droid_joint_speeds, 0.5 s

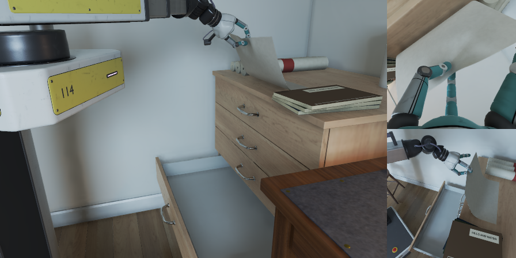R joints -71 81 81 -41 -42 27, 410 706 1023, 66 56 -51, 11 60 80, 71, tips 0 -9 147, 97 56 127, -8 5 147. Torso joints 668. Camera 462 -471 1100, -20 91 -35, 98 21 -2

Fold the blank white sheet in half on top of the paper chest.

[0.00, 0.001, 0.001, 0.01, -0.01, -0.01, 0.51, 0.000, 0.000, 0.000, 0.000, 0.000, 0.000, 0.000, 0.000, 0.000, 0.071]
